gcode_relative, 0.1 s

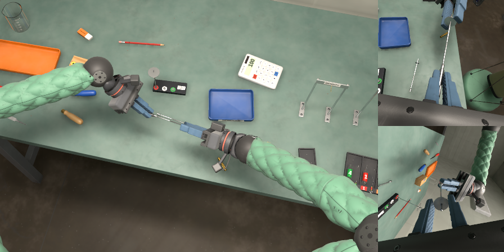R 647 -143 194, 34 93 -15, -51 31 80, 26. L 693 -19 183, -24 -67 -70, -94 34 0, 7. Camera 105 -196 1497, 39 3 -92, 8 -100 0

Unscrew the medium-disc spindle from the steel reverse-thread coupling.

T1 G91 G1 X0.6 Y-0.2 Z0.6 A0.2 B-0.1 C-0.1 S35.9
T2 G91 G1 X0.0 Y0.0 Z0.0 A0.0 B0.0 C0.0 S0.0
